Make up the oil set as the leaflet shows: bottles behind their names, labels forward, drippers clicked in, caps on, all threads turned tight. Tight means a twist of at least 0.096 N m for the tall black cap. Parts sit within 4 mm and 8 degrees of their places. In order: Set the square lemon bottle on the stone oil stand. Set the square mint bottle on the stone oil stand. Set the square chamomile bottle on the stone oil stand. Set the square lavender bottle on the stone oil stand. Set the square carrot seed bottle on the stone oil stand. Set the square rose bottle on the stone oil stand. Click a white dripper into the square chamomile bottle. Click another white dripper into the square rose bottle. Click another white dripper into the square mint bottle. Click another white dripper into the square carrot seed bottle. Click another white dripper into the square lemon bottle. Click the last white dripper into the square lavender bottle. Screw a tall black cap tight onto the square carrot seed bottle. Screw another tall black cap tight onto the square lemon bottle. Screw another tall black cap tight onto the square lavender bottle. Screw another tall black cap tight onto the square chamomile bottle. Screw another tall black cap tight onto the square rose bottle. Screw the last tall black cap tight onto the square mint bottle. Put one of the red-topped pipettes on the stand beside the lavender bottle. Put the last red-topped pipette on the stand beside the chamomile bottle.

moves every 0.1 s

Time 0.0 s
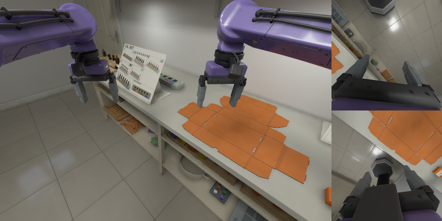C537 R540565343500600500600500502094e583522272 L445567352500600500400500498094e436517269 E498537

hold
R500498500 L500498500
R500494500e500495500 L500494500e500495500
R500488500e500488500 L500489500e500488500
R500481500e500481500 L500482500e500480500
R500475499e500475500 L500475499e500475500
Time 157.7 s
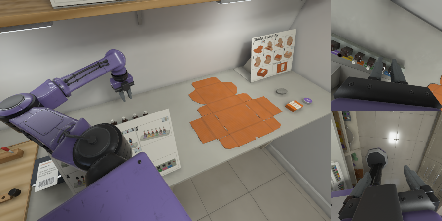C550 R592578213500600500559500419094e589555135 L450634382500600500581500558025e400579314 E553550

B500500437
B500500444
L499500500 B500500452
R500500501 B500500461
L499500500 B500500470
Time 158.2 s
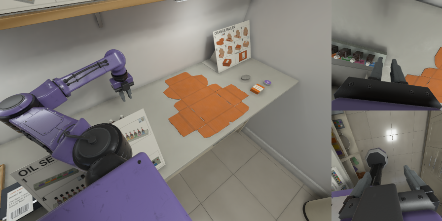C550 R592578213500600500559500419094e589555135 L449634382500600500581500558025e400579314 E553550

L498500500 B500500479
B500500489
R500500501 L498500500 B496500497
B486500501
B472500501
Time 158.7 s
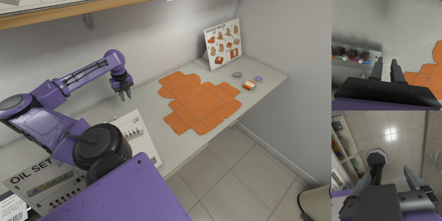C550 R592578213499600500559500419094e588554134 L448634382500600500581501558025e399579313 E553550

B458500500
B447500500
R495498496 B439500500
B436500500
B436500500
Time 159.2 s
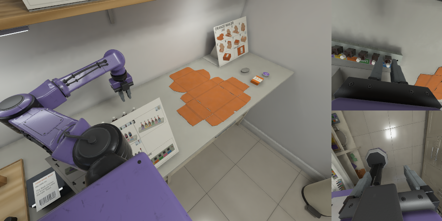C550 R593578213500600500559500419094e589554136 L449634382500600500581500558025e401579314 E553550

B441500500
B448500500
B459500500
B471500500
B486500500
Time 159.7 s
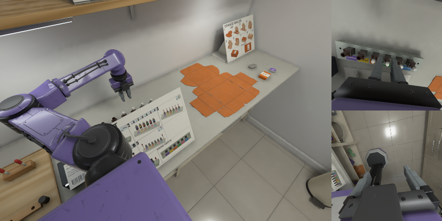C550 R593578213500600500559500419094e590554136 L449633383500600500581500558025e402579315 E553550

B496500504
B501500511
B501500521
L498500499500499500500 B501500531
R497499499 B500500540
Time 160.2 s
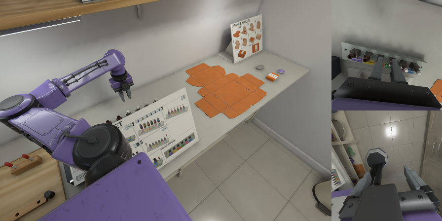C550 R592578213499600500559500419094e588554135 L448634382500600500581500559025e400579314 E553550

L497500499 B500500549
B500500556
B500500563
R501500501 L500500500 B500500569
B500500575
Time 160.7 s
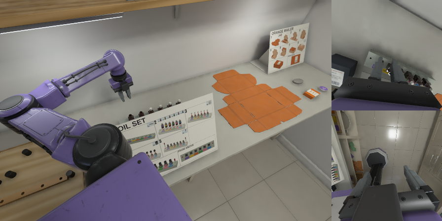C550 R593578213500600500559500419094e589554135 L448634382500600500581500559025e400579313 E553550

B500500579
B500500582
L499500500 B500500584
B500500585
R500500500 B500500585
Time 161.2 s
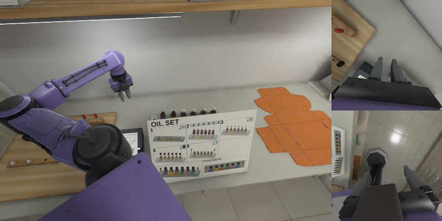C550 R593578213500600500559500419094e589554135 L448634382500600500581500559025e400579313 E553550

B500500585
B500500583
B500500579
B500500574
B500500568
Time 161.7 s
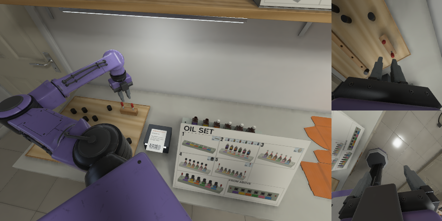C550 R593578214500600500559500419094e589554135 L448634382500600500581500559025e400579313 E553550

B500500562
L501500500 B500500555
B500500547
R500500499 B500500538
L501499500 B500500530
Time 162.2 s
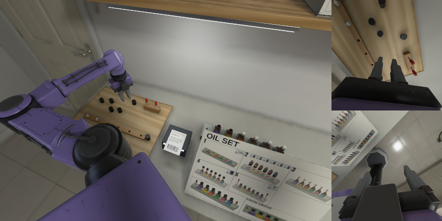C550 R593578214500600500559500419094e589554135 L448634382500600500581500559025e400579313 E553550

B500500521
L502499500 B500500511
R500500499 L502500500
hold
hold
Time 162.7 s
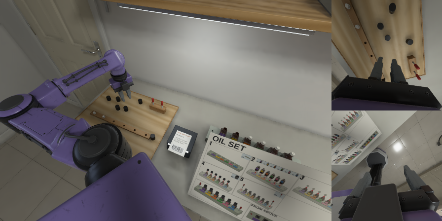C550 R593578213500600500559500419094e589554135 L449634382500600500581500559025e400579314 E553550

hold
hold
L491507500
L480514501
L463526504
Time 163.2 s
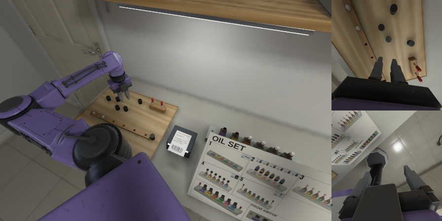C550 R592578213500600500559500419094e589554135 L445636383500600500581500559025e400579313 E553550

L448536508500501500505
L436543509
L430546505
L433539493501501500500e494519472
L441531481e494519468
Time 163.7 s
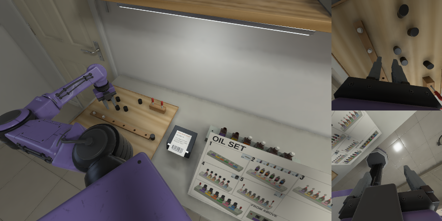C550 R593578213500600500559500419094e589554135 L421652384500600500581500558030e398586305 E553550

L455527474501501501500
L469527473500501501500e495506472
L483527480e496496483
L492525490e498492496
L497517496e499492502
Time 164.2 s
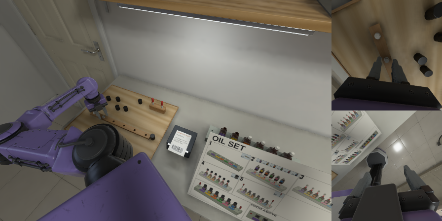C550 R593578213500600500559500419094e589554135 L410663376500600500582500557030e396588296 E553550

hold
hold
hold
hold
hold
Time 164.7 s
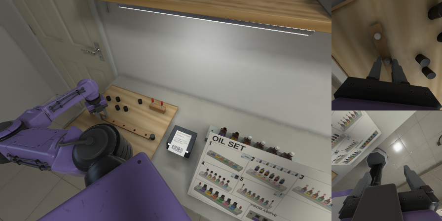C550 R593578213500600500559500419094e589554135 L410664376500600500582501557030e396587297 E553550

L500500501500500500470
hold
L500500500
hold
L500495500
L500484500
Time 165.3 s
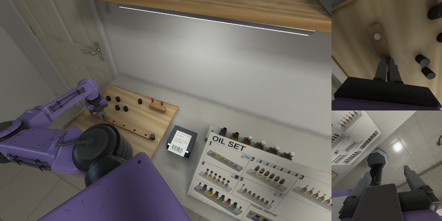C550 R593578213500600500559500419094e589554135 L410664376500600500582501557011e396587297 E553550

L503468501
L508450503
L522440507e499477506
L539437510
L557445509
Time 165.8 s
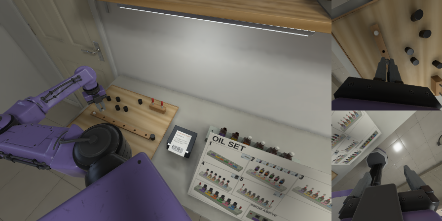C550 R593578213500600500559500419094e589554135 L416646378500600500582500557011e395579298 E553550

L572458502
L581473493
L586485483
L587493475
L586498470500500499500
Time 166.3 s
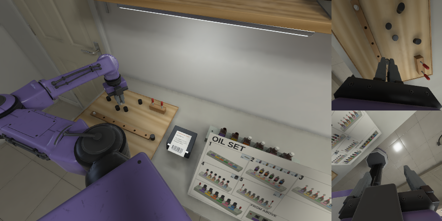C550 R592579213500600500559500419094e589554135 L446634375499600500582501557011e398572307 E553550

L586500469
L585500469
L586500470
L587500472
L587501473
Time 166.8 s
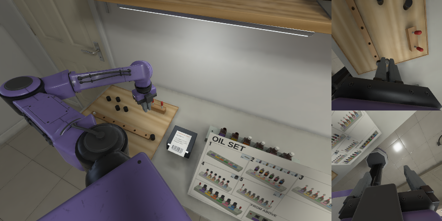C550 R593578213500600500559500419094e589554135 L480634363499600500582501557011e407570325 E553550

L588500475
L588500476
L589500478
L589500479
L589500480e582519539
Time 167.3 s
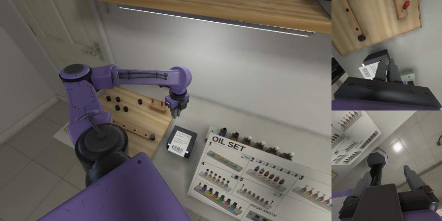C550 R593578213500600500559500419094e589554135 L515635353499600500582501557011e432576348 E553550

L589499480
L589500480
L590499480
L590500480
L589501481e589506494
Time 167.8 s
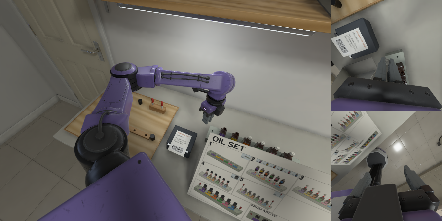C550 R592578213500600500559500419094e589554135 L550634345499600499582501557011e468580356 E553550

L588503481e587507485
L581506483e579509479
L570511485
L552516489
L531519494
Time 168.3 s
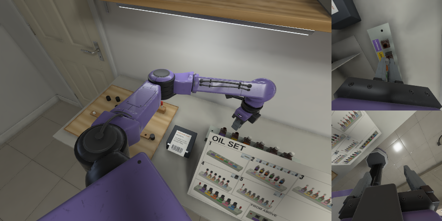C550 R592578213500600500559500419094e589554135 L581637338499600499582501557011e498583348 E553550

L514517499
hold
L501505502
hold
hold
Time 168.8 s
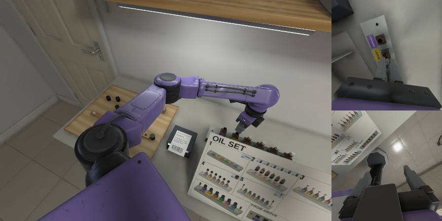C550 R593578213500600500559500419094e589554135 L585641337500600500582500557011e501585346 E553550

hold
L500501500
L499505499
L499510497
L499515497
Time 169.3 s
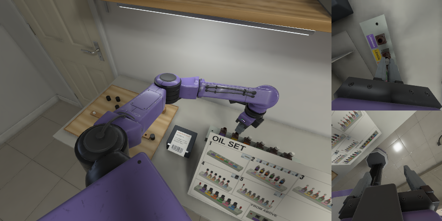C550 R593578213500600500559500419094e589554135 L585643337500600500582500557011e501585346 E553550

L499519498
L500520499
L499520500
L500518500
L500517501
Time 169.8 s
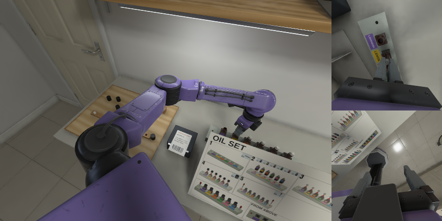C550 R593578213500600500559500419094e590554136 L586646338501600501582499557011e503587347 E553550

L500516501
hold
hold
hold
L499508500
L499502500499500501514
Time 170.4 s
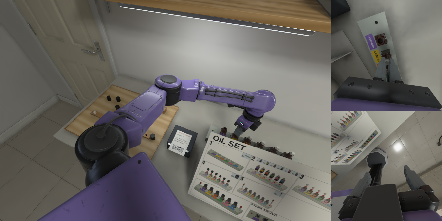C550 R593578213500600500559500419094e590554136 L585646337501600501582499557011e502587347 E553550

L500501500
L501498501
hold
L498496499
L496490500
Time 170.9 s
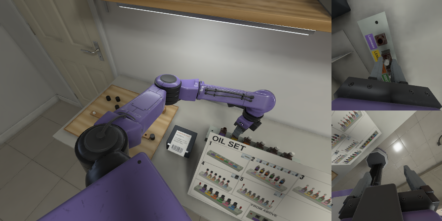C550 R593578213500600500559500419094e589554136 L585647337500600500582500557025e501586346 E553550

L490484503
L473481508e473492514
L454482512500500500505e454492520
L435487515e438496522
L423491518
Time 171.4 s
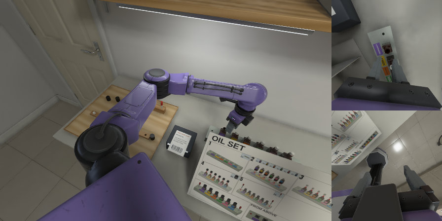C550 R592578213499600500559500419094e589554135 L573640340501600500582499557030e489583352 E553550

L416496520
L413499520
L413500520e412493499
L412500520
L412500520
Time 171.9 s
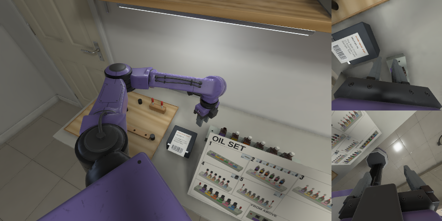C550 R592578213499600500559500419094e589554135 L539639348501600500582499557030e455580355 E553550

L412500520
L412500521
L412500521
L413500522e430481450
L413500522
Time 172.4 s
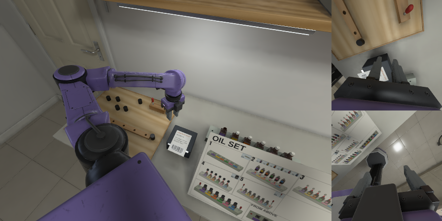C550 R593578213500600500559500419094e589554135 L505639357501600500582499557030e422574341 E553550

L413501523
L413500524
L414500526
L414500527
L415501529
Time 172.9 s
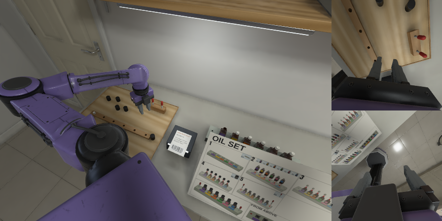C550 R593578213500600500559500419094e589554135 L470639367501600500582500557030e403569319 E553550

L415502530
L416504531
L416505531
L416507530
L416509528
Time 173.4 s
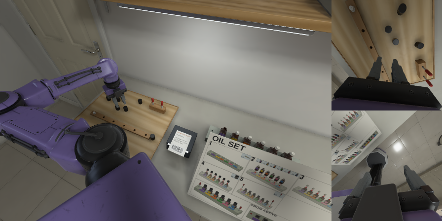C550 R593578213500600500559500419094e589554135 L437641380501600500582500557030e398571307 E553550

L415514523
L415519516
L419527506
L426534498
L443542493501501501500e499523494
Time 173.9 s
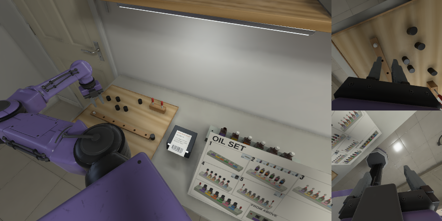C550 R593578213500600500559500419094e589554135 L404649386501600499582500557030e397576304 E553550

L462545492
L480540495
L492531498
L498518500
hold
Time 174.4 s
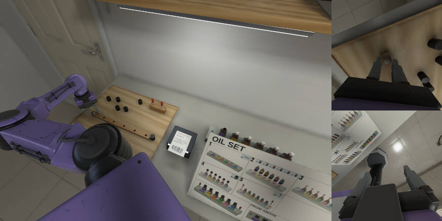C550 R593579213500600500559500419094e589555135 L394665384500600500583500556030e397584304 E553550

L500503500
hold
hold
hold
L500500500500500500470
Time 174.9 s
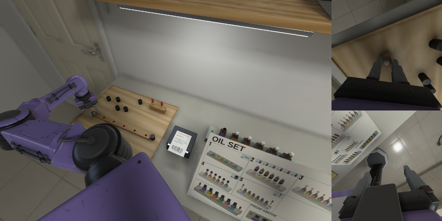C550 R593579213500600500559500419094e589555135 L394665384500600500582500557025e397584304 E553550

hold
hold
hold
L500494500
L500484500
L504467502
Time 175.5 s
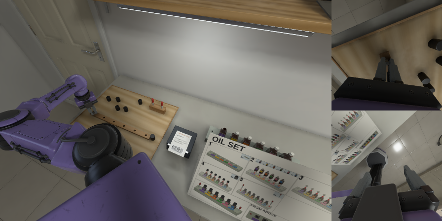C550 R593579213500600500559500419094e589555135 L394664384500600500582500557011e397583304 E553550

L509449504e497481495
L523438507e498478500
Re500502500 L540436510e501476505
L559444508499500500500e503476510
L574458501
